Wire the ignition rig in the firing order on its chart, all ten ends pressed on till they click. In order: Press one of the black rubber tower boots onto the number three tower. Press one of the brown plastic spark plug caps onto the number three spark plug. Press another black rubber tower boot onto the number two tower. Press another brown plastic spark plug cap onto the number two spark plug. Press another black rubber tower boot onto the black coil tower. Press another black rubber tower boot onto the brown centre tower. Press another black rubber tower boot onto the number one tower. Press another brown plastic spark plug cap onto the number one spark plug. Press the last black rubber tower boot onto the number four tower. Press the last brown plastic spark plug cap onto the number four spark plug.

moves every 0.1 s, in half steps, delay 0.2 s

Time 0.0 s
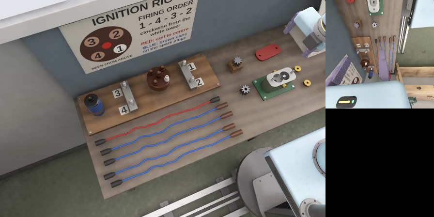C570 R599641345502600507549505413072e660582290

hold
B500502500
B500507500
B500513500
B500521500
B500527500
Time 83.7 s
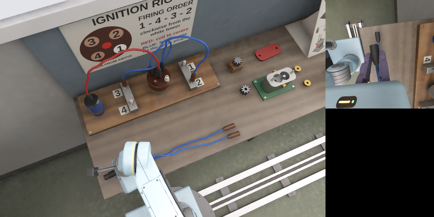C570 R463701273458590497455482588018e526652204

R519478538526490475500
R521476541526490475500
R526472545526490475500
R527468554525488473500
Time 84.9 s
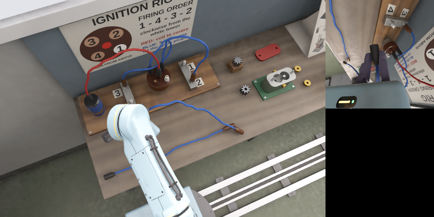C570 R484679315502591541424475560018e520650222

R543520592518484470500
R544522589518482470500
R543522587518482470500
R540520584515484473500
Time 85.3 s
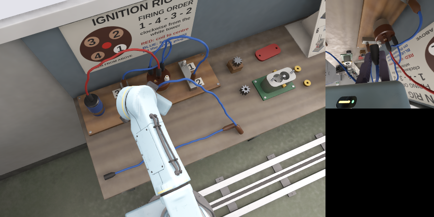C570 R494682336515583554413485547018e519650233

R537522579511488478500
R533526572509490482500
R520528547505494489500
R509528523504496495500
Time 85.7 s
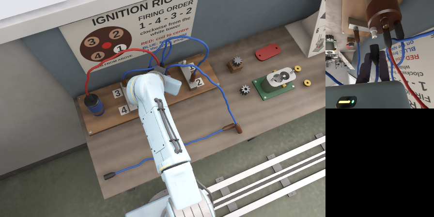C570 R502686354523574564407498537018e518651243

R503518508
hold
hold
R499500498
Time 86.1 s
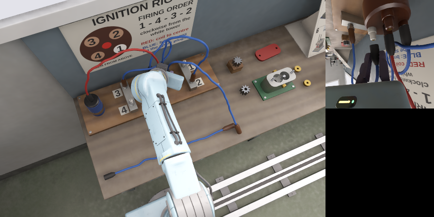C570 R504691359524571566406500534018e518652248

hold
hold
hold
R499500498
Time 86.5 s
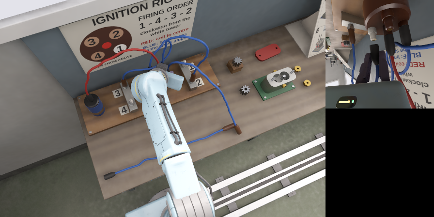C570 R504691358524571566406500534018e518652248

hold
hold
hold
R501502502
R499506503
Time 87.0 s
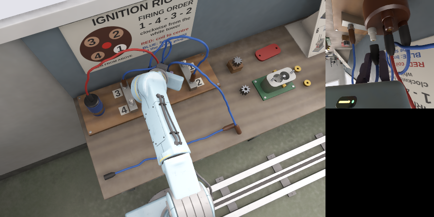C570 R504691358524571566406500534018e518652247

R499510503
R500510500
R500512500
R500512500
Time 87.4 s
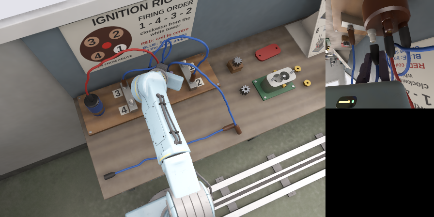C570 R504692359524571566406500534018e518652248

R500514500
R500514500
R500518500
R500520500
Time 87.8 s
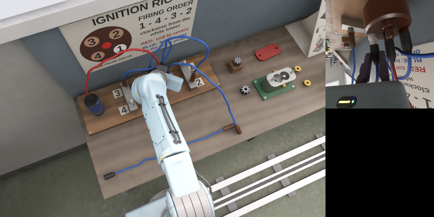C570 R504695359524571566406500534018e518652248

R499522503
R499528503
R499530503496500501500
R501532504
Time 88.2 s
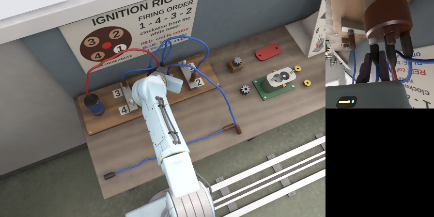C570 R504697359524570567406500534018e518652248

hold
hold
R499520503
R501508502
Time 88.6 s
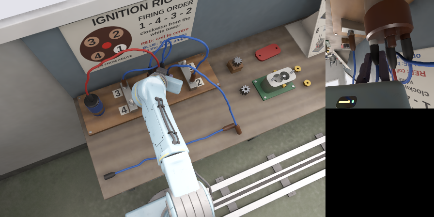C570 R504697359524570567406501534018e518652248

R501502502
R500496500
hold
hold
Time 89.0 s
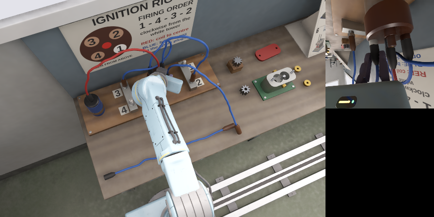C570 R504697359524571566406500534018e518652248

hold
hold
hold
hold
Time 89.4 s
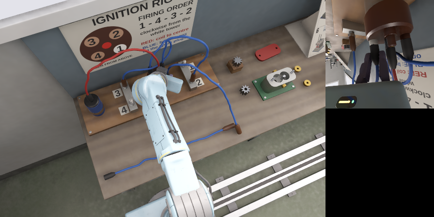C570 R504697359524572565406500534018e518652248

hold
R500496500500500500510
R500498500500500500505
R500500500
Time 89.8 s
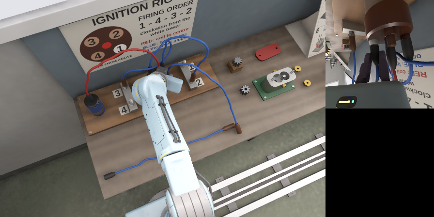C570 R504697359524572565406500534018e518652248

hold
hold
hold
hold
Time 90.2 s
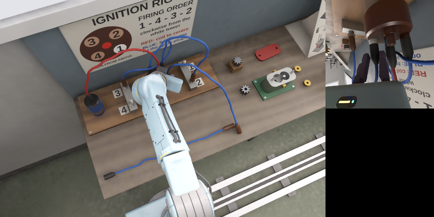C570 R504697359524572565406500534023e518652249

hold
R494486487
R491472472
R510466452499496498500
R540472441493492497500
R565480439486484497500
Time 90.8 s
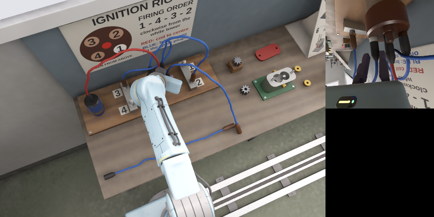C570 R503694356524572566406500534023e518652246

R578490444481474496500
R584492450479470495500
R584494450478470493500
R584498450475470493500
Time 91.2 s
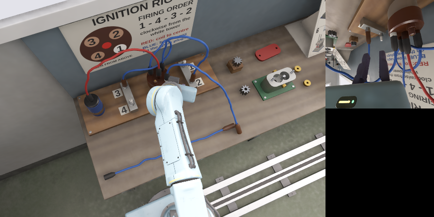C570 R515690343518577561403505522023e521650232

R583504451475470493506
R585512451478468493500
R587520450478468493500
R583530451477470491500
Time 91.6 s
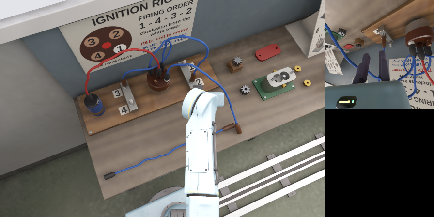C570 R533689333509586551401512499025e523650226

R584536450477470491500
R584538450477470494500
R585542451477468494500
R582550456477468491500
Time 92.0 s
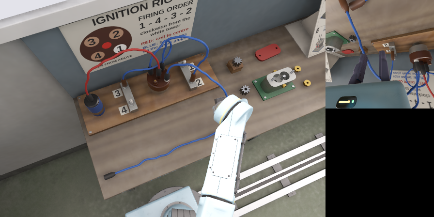C570 R552695322504593538405515474029e525650225

R573560465478470493500
R551568479482478495500
R530572494488484496500
R513558501493490497500
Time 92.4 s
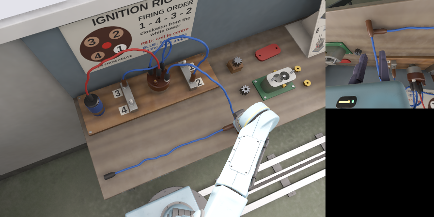C570 R569706313501598522414512451029e527650232

R505540504498496497500
R499518503
hold
R500500500
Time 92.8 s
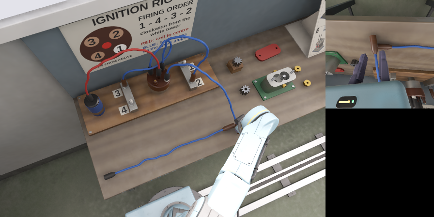C570 R574719312502599516418511443029e528651238

hold
R500502500
R502510503501500502500
R503524508
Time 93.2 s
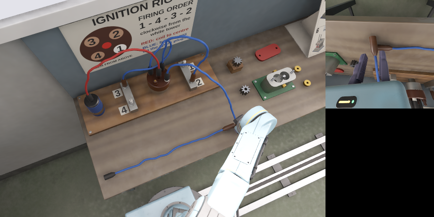C570 R574719312502599516419511443029e528651238

R504534509501502502500
R503536508501502502500
R503532508501500502500
R499526506
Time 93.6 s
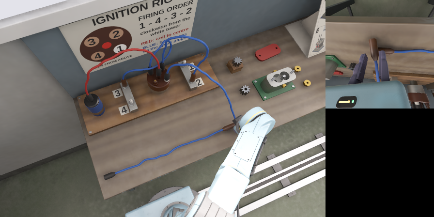C570 R574725314501599517418511444029e529651240

R501520504
R499512503
hold
R500502500
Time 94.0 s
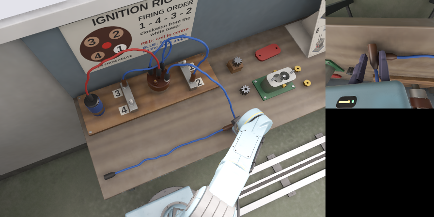C570 R574730315501598517418510444029e530652244

R500500500500500500471
hold
hold
hold
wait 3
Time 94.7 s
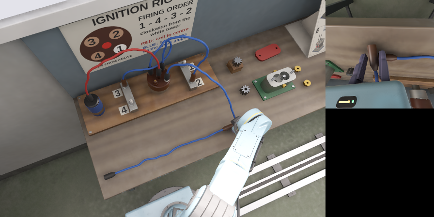C570 R574730315501598517418510444027e530652244

hold
hold
hold
R499482503
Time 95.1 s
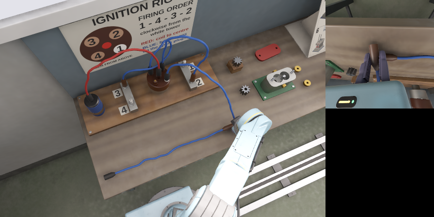C570 R574730315501598517418511444018e530652244

R495460511501498502500
R483446531503494505500
R471442556505488511500
R461448578507482517500
